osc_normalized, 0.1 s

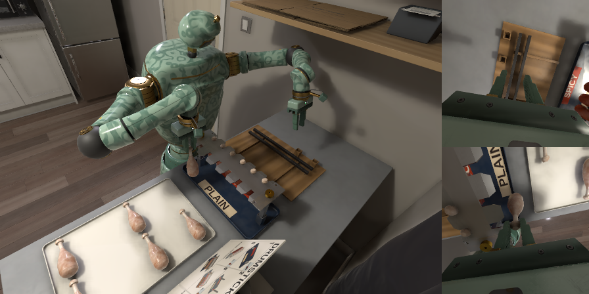R 367 -210 189, 0 0 -100, -3 -100 0, 21. L 544 231 196, 26 -1 -97, -2 -100 0, 36. Base. Camera 865 -545 754, -52 52 -68, 66 75 6

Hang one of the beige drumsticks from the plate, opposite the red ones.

[0.006, 0.009, 0.002, 0.002, 0.021, -0.001, 0.69, 0.000, 0.000, 0.000, 0.000, 0.000, 0.000, 0.34, 0.000, 0.000, 0.000]
